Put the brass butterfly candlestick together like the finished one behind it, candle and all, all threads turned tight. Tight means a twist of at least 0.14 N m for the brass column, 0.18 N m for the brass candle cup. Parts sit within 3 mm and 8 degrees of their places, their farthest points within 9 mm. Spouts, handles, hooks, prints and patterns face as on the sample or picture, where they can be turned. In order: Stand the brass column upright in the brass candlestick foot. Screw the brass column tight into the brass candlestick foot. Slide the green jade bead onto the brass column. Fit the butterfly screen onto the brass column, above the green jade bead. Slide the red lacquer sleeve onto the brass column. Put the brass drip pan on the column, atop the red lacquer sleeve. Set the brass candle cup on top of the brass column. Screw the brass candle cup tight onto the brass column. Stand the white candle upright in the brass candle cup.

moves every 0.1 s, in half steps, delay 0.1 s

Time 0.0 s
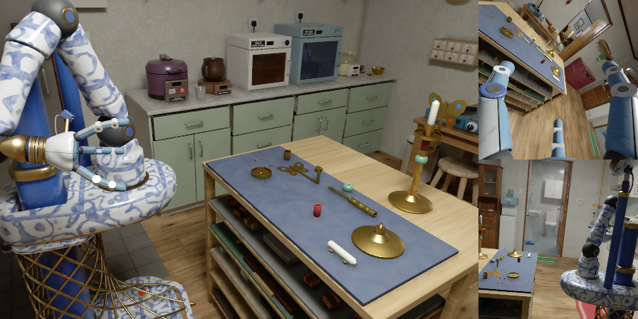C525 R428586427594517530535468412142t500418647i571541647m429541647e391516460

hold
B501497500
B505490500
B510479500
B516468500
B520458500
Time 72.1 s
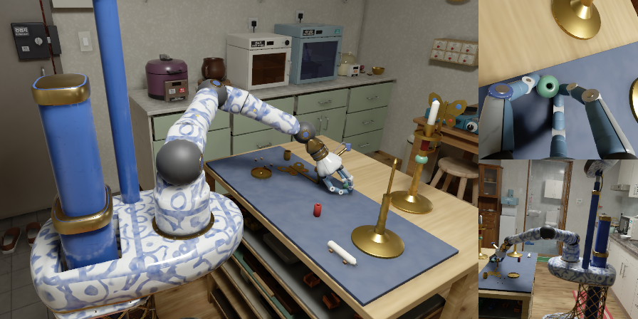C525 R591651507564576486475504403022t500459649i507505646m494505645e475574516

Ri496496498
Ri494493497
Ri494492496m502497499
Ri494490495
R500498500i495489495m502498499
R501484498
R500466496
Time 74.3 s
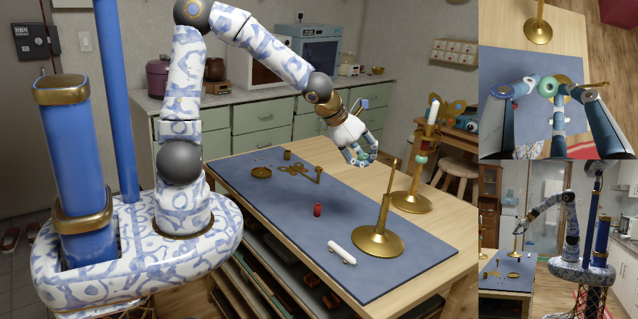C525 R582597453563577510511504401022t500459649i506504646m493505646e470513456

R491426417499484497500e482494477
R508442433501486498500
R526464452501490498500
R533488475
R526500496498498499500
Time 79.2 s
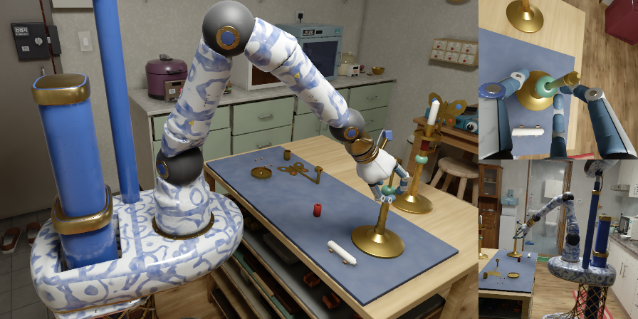C525 R595614436563576517525500403042t500440648i511506645m488508646e491517415

Rt500504499i505503500m494503500
Ri505503500m494504501
Rt500502500i506503501m493504501
Rt500501500i507504501
hold
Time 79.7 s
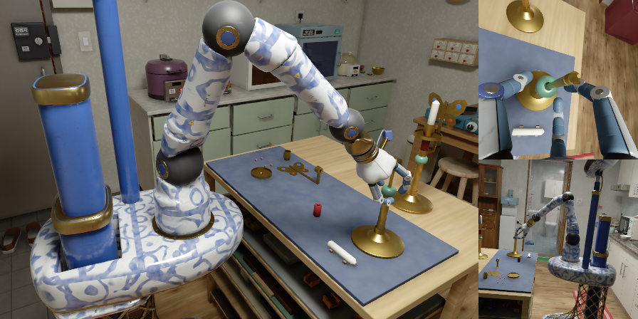C525 R595614436563576517525500403048t500447647i517510645m480512646e491517415

R498498499
R490488493
R478474490
R460458491494494499500
R449450497486486498500
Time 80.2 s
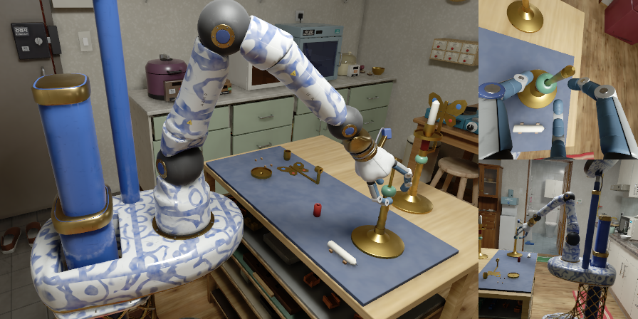C525 R593612435563576517525500403054t500448647i523513646m477513646e488516415

R445458511473476497500
R447468525462466496500e440482546
R451478531459460499500e447488540
R455482528461462500500e454494519
R455482528462462501500e457498494
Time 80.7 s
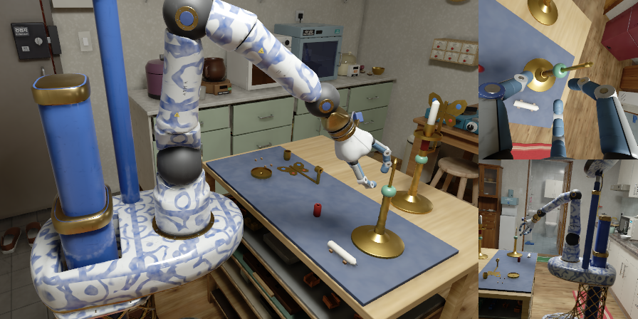C525 R580601438562577512546476414054t500448647i523513646m477513646e471511424

R451476531461458500500e455500469
R443468534456452500500e455506449
R442464538452450500500e463514431
R442464538449448502500e478522420
R444464538451448502500e500526417
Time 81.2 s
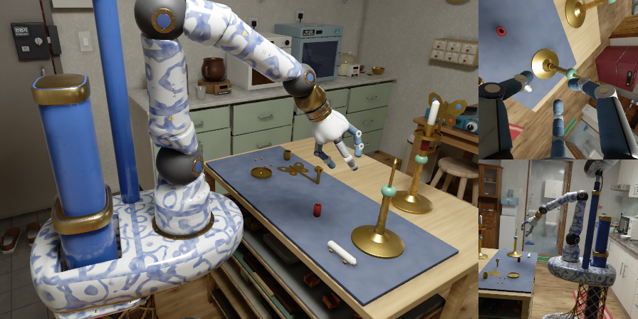C525 R565593447560580503573447458054t500448647i523513646m477513646e459513411

R442464538452448505500e513526425
R442466538452448505500e528524438
R441466539451448507500e539522452
R441466539452448509500e548518465
R441466539453448512500e556516477
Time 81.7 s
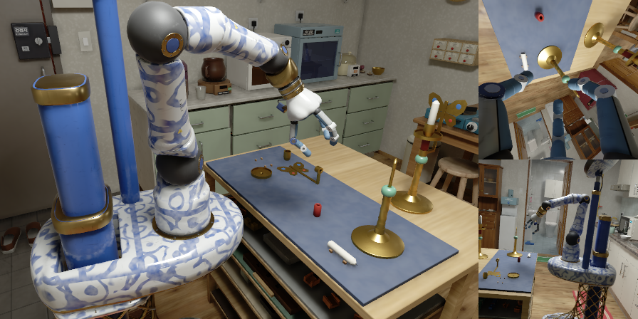C525 R551585455559581496581442514054t500448647i523513646m477513646e463518397

R441468539453448512500e561512490
R441470539453446512500e564508504
R449474541452446514500e569502517
R455480543453448517500e557494534
R466492546453448517500
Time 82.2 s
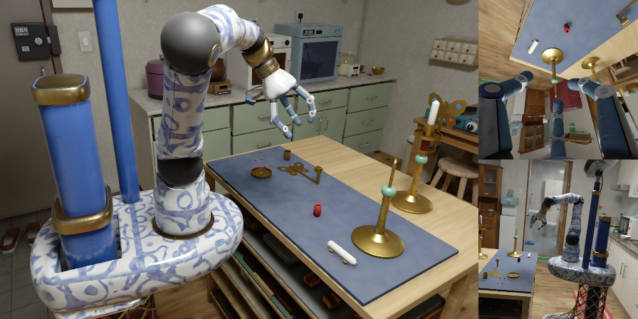C525 R536577464555582488565467569054t500448647i523513646m477513646e478521395

R474502548455448517500
R489512550456448520500
R502520551456448520500
R511530553459448519500
R519538556458448521500
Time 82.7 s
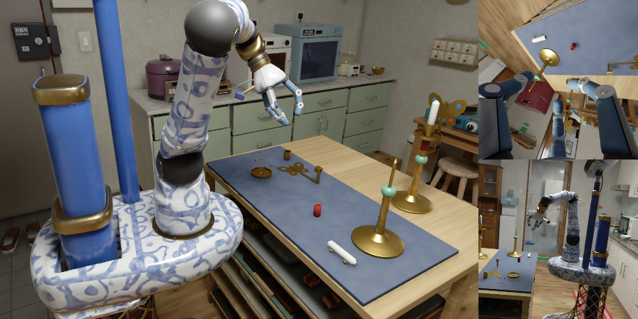C525 R531578477550584478527509596054t500448647i523513646m477513646e484516412

R522538554462450521500
R521540551464454521500e425478620
R519534541471460520500e362486649
R517522536479468513500e352508651
R517520531483472510500e410522620
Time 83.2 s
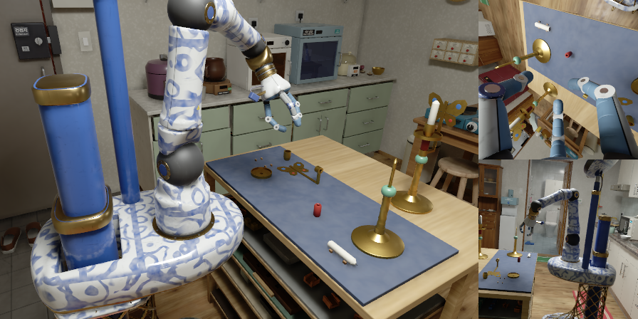C525 R536588490546583470478544587054t500448647i523513646m477513646e458511451

R520524529484474512500e465524583
R519528530480470515500e494524572
R521536542473460521500
R525542553466452527500
R530548557463448530500
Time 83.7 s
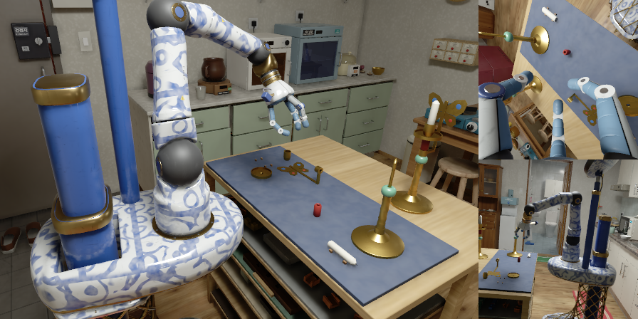C525 R540594498545583466452554569054t500448647i523513646m477513646e454517468

R528548556464448532500
R528546556466448533500e534552576
R528544556466448533500e524562579
R527544558468448534500e520572579
R527544558469448535500e523578571
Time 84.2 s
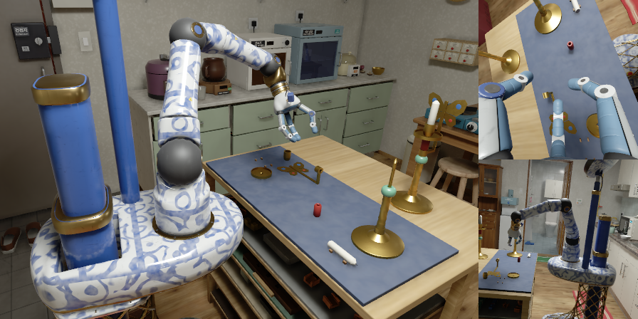C525 R548606513539582458416550520054t500448647i523513646m477513646e463531491

R528544556469448535500e532576560
R528544556469448536500e543574552
R528544556470450537500e554570541
R526544549474454534500
R526546531479462528500
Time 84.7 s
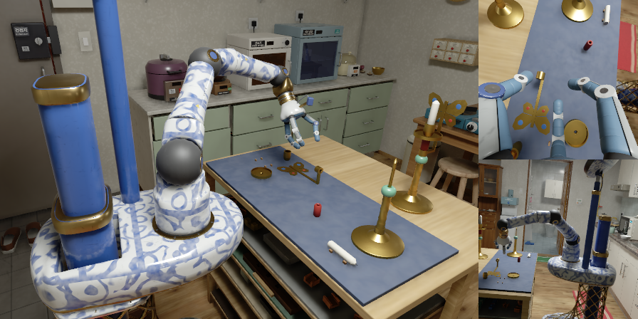C525 R554617528534580451408519467054t500448647i523513646m477513646e473551507

R522542514487474520500
R516532498493486510500
R510520491
R505508493
R502502496
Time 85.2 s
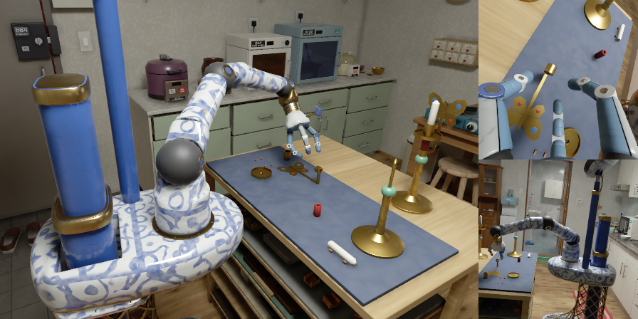C525 R559627531532579448415500447054t500448647i523513646m477513646e481560510

hold
hold
Rt500507500i496498501m504498501
hold
Ri496498501m504498501
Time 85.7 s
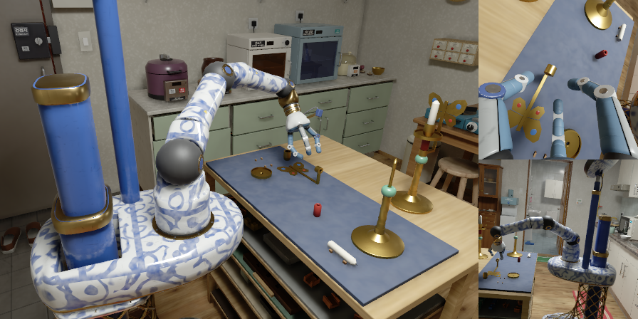C525 R559627531533579448415501447050t500451647i522512647m478513647e481560510

Ri496498501m504498501
Rt500501500i496498501m504498501
Ri496498501m504498501
Ri496497501m504497501
Ri495497500m505497500
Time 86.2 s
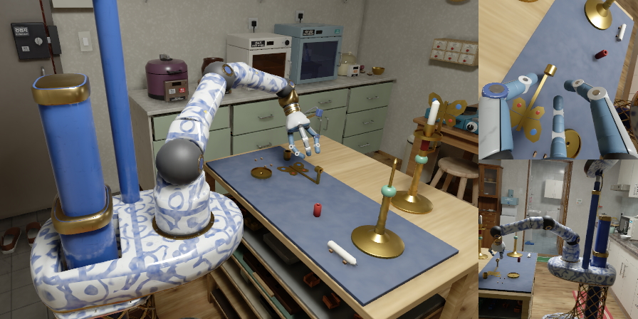C525 R559627531533579448415501447039t500455647i516509649m484510649e481560510

Ri494497499m506497499
Ri493496498m507496498
Ri494497498m506496498
hold
hold
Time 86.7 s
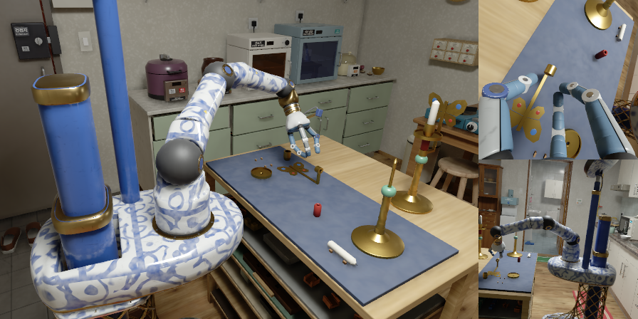C525 R559627531533579448415501447027t500455647i508505647m491505647e481560510

R504508495500502500500
R510520487
R519534478500502500500
R522544470500504500500
R519544471
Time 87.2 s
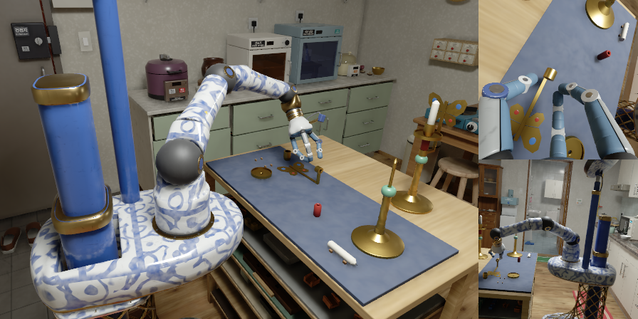C525 R563634527532579447414500449026t500455647i507505647m492504647e483562510

R516538474
R514524484
R512516492
hold
hold
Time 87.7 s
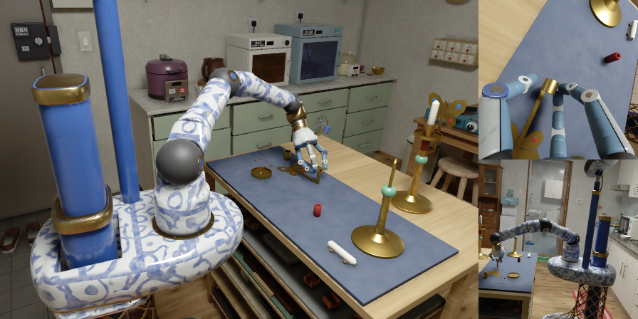C525 R566640523531579447414500450026t500455647i507505647m492504647e485564511

R500498500
hold
Rt500511500
Rt500509504
Rt500516500
Rt500517498
Rt500521495
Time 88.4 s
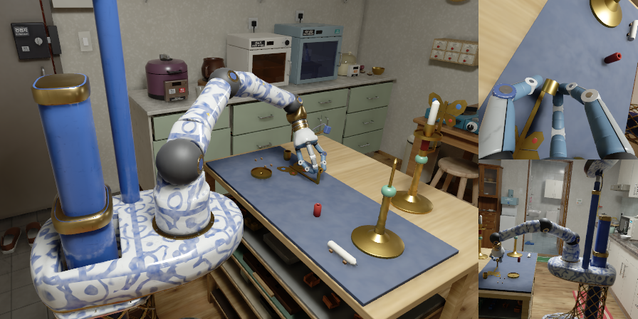C525 R566640523531579447414501450019t500465649i507505647m492504647e485564511

Rt500519495i499499499m501499499
Rt500518495i499496499m502497498
Rt500518495i499491498m503493497
Rt500519494i499485497m504488496
Ri496484496m505484495
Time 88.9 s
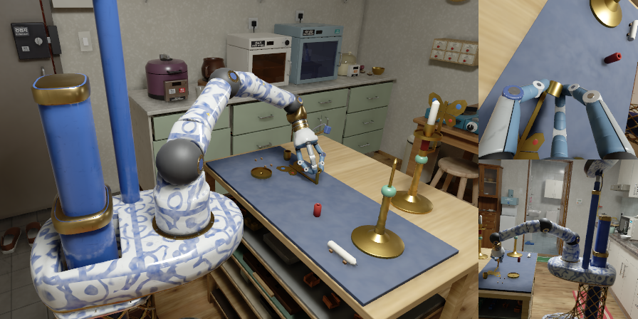C525 R566640523531579447414500450016t500476648i507509648m492509648e485564511

Ri494483494m506483494
hold
hold
R500484500
R500466500
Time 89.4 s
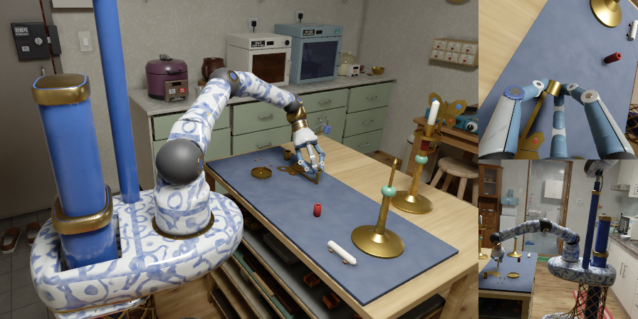C525 R566640523531579447414500450014t500474650i507507648m492506648e485564511

R500448500500500500500
R500440500
R502450501
R500464500
R500482500
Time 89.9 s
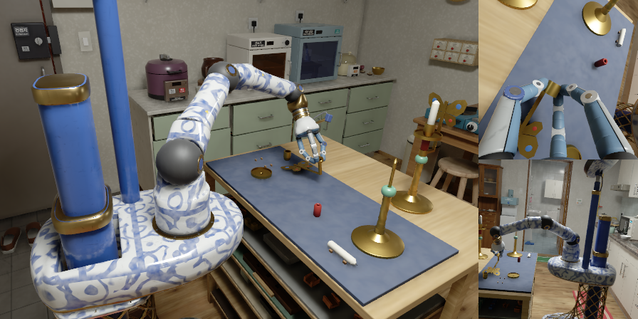C525 R566628524531579447414500449014t500473650i506506647m491505648e484559509

hold
hold
hold
R502482496503500499500
R502466486507502494500
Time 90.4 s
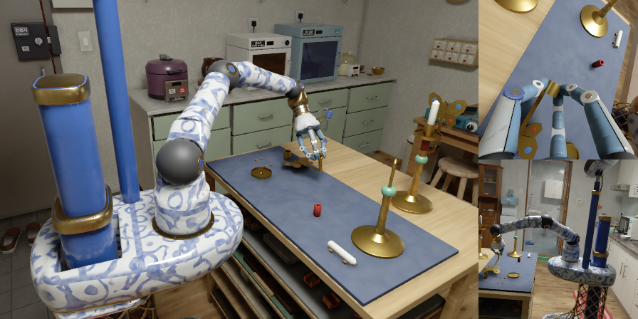C525 R566626523531579447414500450014t500473650i506506647m491505648e484558508

R507454455523508484500
R510454423538514473500e448394444
R511452400549518469500e443380420
R513450392554520467500e446386404
R514450390558520469500e458394392
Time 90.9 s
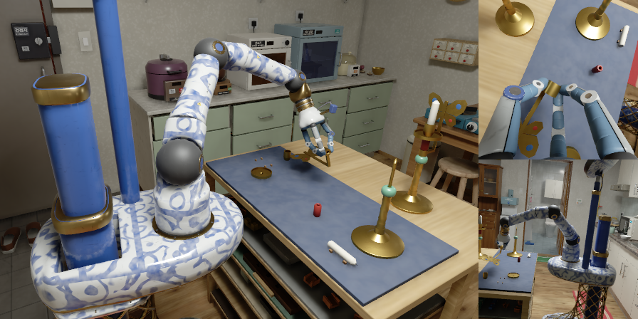C525 R569616510541584463412525460014t500473650i506506647m491505649e475539497

R514452390560520474500
R514452388562522479500
R515452386563522482500
R516452389564522484500
R515454391564520489500
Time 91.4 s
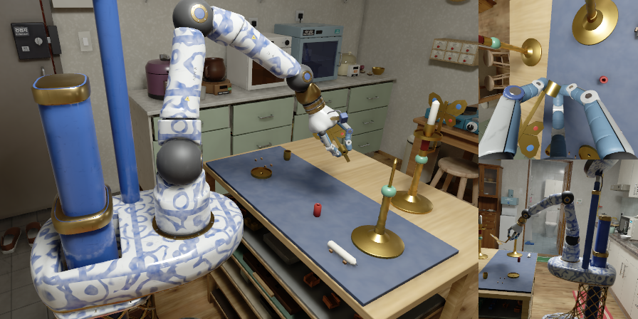C525 R573604482556583500417556500014t500473650i506506647m491505648e469515463

R516456394566518494500
R517454392568516499500e502528258
R520452391567514501500
R517452392566512503500
R520452391568510508500
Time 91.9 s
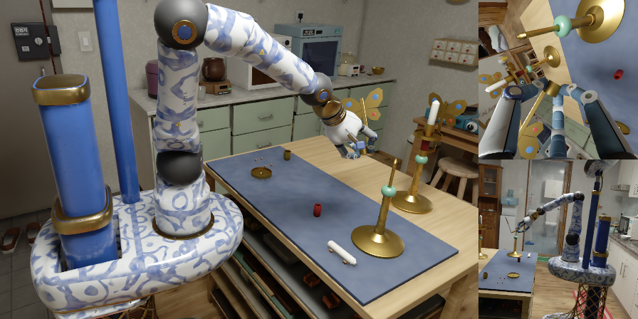C525 R578593454562570537422545544014t500473650i506506647m491505648e470516404

R521458398565508511500
R527472429554506511500
R531488464540504509500e524570441
R530502496522500505500e531534474
R521508512e527512494
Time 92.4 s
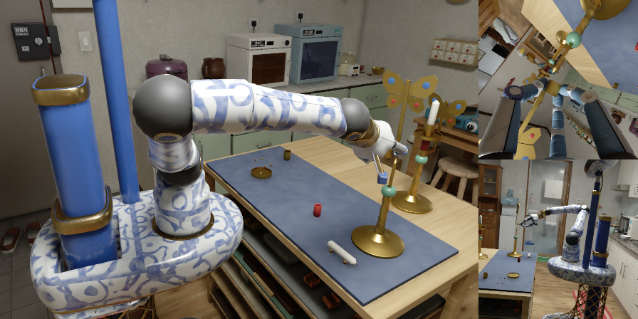C525 R584584434559549564424509564014t500473650i506506647m491505648e471542369

hold
R502500505
hold
hold
hold
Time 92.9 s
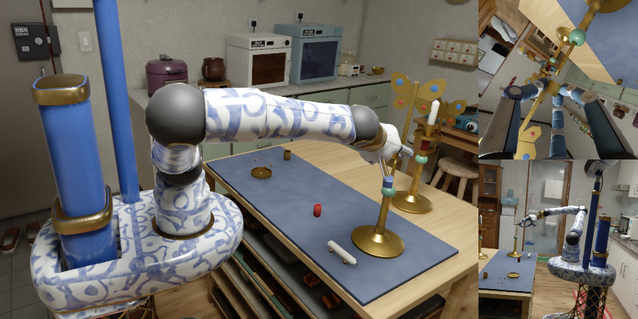C525 R587586435559548565423507564014t500473650i506506647m491505648e474543368

hold
hold
R503500503500496500500
R508500506497488501500
R517500512495476502500
